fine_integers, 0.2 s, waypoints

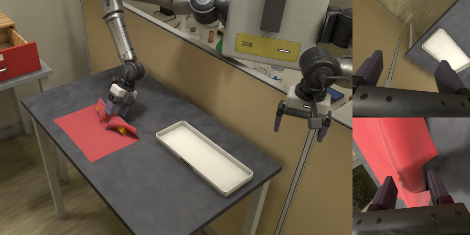R 237 -507 45, 43 -25 -87, -75 44 -50, 56. L 460 141 327, 0 0 -100, 0 -100 0, 94. Base. Camera 1221 71 876, -76 -25 -60, -34 94 4
23741,-50667,4547,-13978,24372,-6545,5647,45988,14120,32690,-31414,-4,10,9400,0,0,0

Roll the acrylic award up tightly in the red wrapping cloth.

24319,-50944,3447,-13982,24377,-6541,2247,46011,14128,32706,-31414,-5,7,9400,6,-1,0
